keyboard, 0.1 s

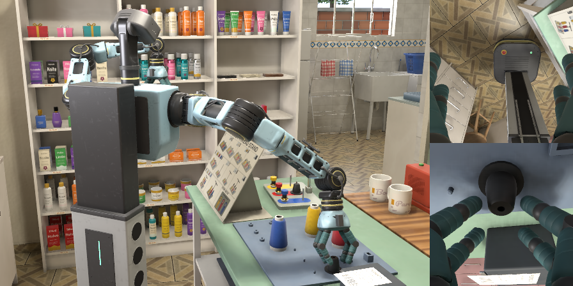R 333 618 1163, 5 94 -34, 99 0 14, 35, tips 19 -26 131, 19 26 131, -19 26 131, -19 -26 131. L -248 278 1974, 0 100 0, 92 0 -40, 112, tips 19 66 131, 19 -66 131, -19 -66 131, -19 66 131. Base. Camera 672, 0 24 97, 100 1 0

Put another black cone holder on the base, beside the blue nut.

-
